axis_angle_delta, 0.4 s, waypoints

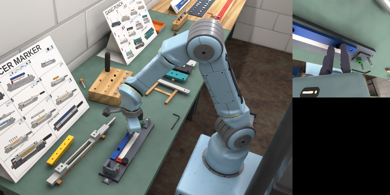R 426 113 900, 0 0 -100, 63 -78 0, 17. Base. Camera 85 862 1717, 28 -73 -62, -90 -42 9

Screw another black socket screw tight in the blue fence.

position: 0.4 0.6 0.0; rotation: 0.00 0.00 1.00 52.8
base: 0.0 0.0 0.0
